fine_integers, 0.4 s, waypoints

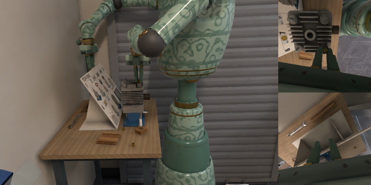R 477 -274 271, 0 0 -100, -58 -82 0, 24. L 255 8 233, 1 0 -100, -88 47 -1, 12. Base. Camera 461 979 485, -20 -93 -31, -97 22 -4
47716,-27359,27130,29918,-9523,12,2376,25530,800,23296,-16223,26874,-94,1239,0,0,0

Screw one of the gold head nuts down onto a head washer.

47741,-27273,27164,29911,-9529,57,2376,25588,729,23269,-15689,27193,-66,2738,-2,3,0
